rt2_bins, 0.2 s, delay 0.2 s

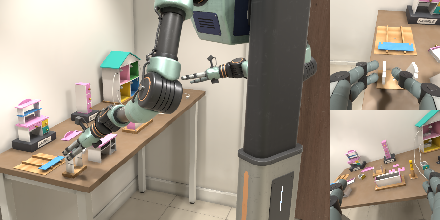R 528 -169 244, 73 64 -26, 57 -77 -28, 126, tips 0 -75 146, 12 74 147, -12 74 147. L 388 467 92, 64 40 -66, 53 -85 0, 22, tips 0 20 146, 12 -19 147, -12 -19 146. Base. Camera -879 936 682, 78 -54 -31, -57 -82 -1

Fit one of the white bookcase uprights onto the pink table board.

0 128 128 128 128 128 128 0 128 128 128 128 128 128 128 128 128 129 128 126 128 128 128 211 128 128 128 128 128 128 128 128 128 128 128 128
